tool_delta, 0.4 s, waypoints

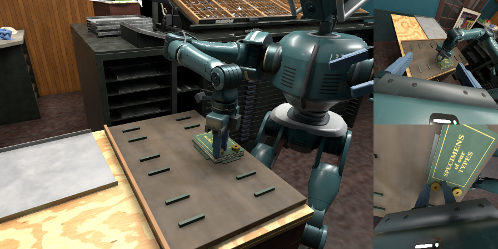R 100 405 624, 0 100 -1, 54 1 84, 31. L 320 154 508, -89 42 15, 10 -13 99, 110. Base. Camera 490, 1 47 89, 100 -2 0

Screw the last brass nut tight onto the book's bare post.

R501500500500500391500 L500500500 B500500500
